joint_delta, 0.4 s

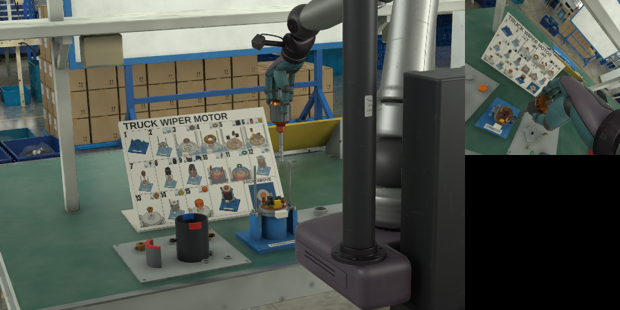R joints 50 17 56 99 -26 36 17, 571 -7 325, 1 -2 -100, 100 1 1, 41, tips 16 20 124, 20 75 125, 3 76 126, -12 66 121, -28 70 110. Torso joints 695. Base. Camera -1074 771 662, 90 -36 -24, -38 -93 -3

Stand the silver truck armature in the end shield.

R376525398585368399661485t504550476i500467489m501480493r501498500l500500500 B500500500
